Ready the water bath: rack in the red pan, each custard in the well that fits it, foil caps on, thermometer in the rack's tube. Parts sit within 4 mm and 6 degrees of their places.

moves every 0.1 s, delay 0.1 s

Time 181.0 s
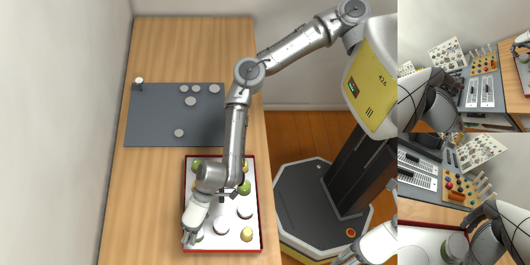C557 R497797350500600500449500414067t512509634i526592636m507592636r489543569e540723453 L594729309500600500586500551104t509510633i525388635m506387635r489387631e699659306

R498491553500503499500r500500501
R499494559500503499500e484495557
R499495560500503499500e488494556
R499496559501503499500e492494553
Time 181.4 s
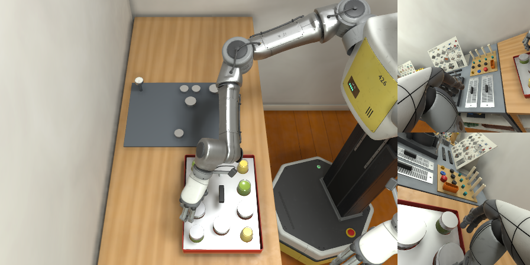C557 R496793369499600500445499416067t512509634i526592636m507592636r489543571e532721475 L593728310500600500586500551104t509510633i525388635m506387635r489387631e699659306

R499497559501504499500e496496552
R499499559501504499500e500498553
R498499559500504499500e503496553
R498499560500504499500e505494551
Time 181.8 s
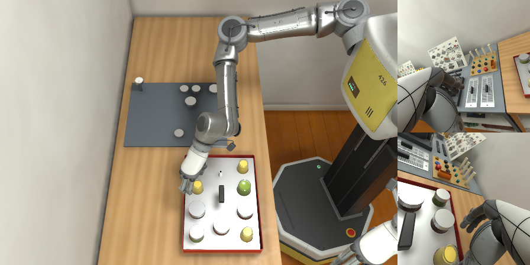C557 R496791393499600500441499419067t512509634i526592636m507592636r489543571e530719498 L594728310500600500586500551104t509510633i525388635m506387635r489387631e700659307

R498499560500505499500
R499500560501505499500
R499500559501505499500
R498501559501505499500
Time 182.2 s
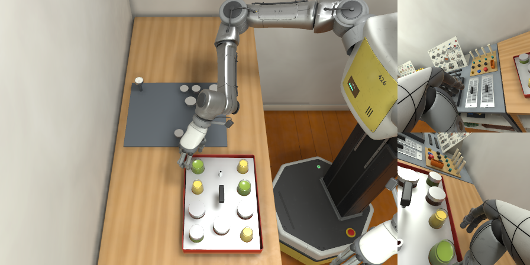C557 R495791417499600500436499423067t512509634i526592636m506592636r489543571e534718520 L594728310500600500586500551104t509510633i525388635m506387635r489387631e700659307

R498501559500504499500e517489544
R498501559500504500500e518488541
R498502560500505500500
R499503559500505499500
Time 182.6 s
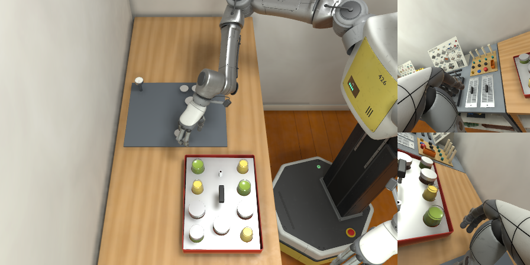C557 R493791440499600500431499428067t512509634i526592636m506592636r489543571e541714539 L593728310500600500586500551104t509510633i525388635m506387635r489387631e699659306

R499504558500504499500
R498505558501504500500
R498506557501504500500
R498508557500504499500e522487526
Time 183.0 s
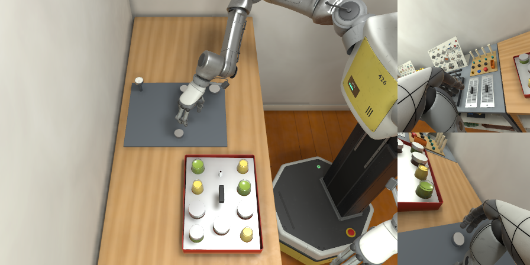C557 R493793461500600500427500432067t512509634i526592636m506592636r489543571e551711554 L594728310500600500586500551104t509510633i525388635m506387635r489387631e699659306

R498511557500503499500e520488522
R498516554500503500500e518495518
R499522548
R500526536500502500500
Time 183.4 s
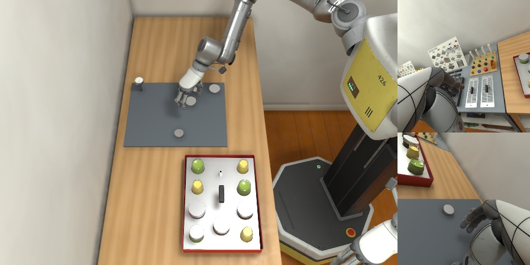C557 R491798487500600500423500436067t512509634i526592636m506592636r489543571e561707565 L594728310500600500586500551104t509510633i525388635m506387635r489387631e699660306

R500524519
R501517506
R501508501
hold
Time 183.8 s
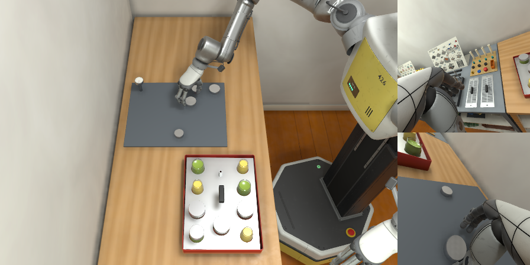C557 R491808497500600500422500437067t512509634i526592636m506592636r489543571e564711567 L593728310500600500586500551104t509510633i525388635m506387635r489387631e699660306

hold
hold
hold
R500499499
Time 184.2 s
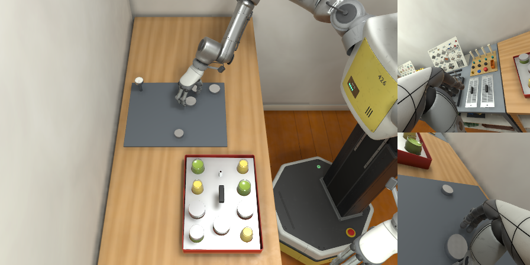C557 R491808497500600500422500437067t512509634i526592636m506592636r489543571e564712567 L594728310500600500586500551104t509510633i525388635m506387635r489387631e699660306

R500499498
hold
hold
hold
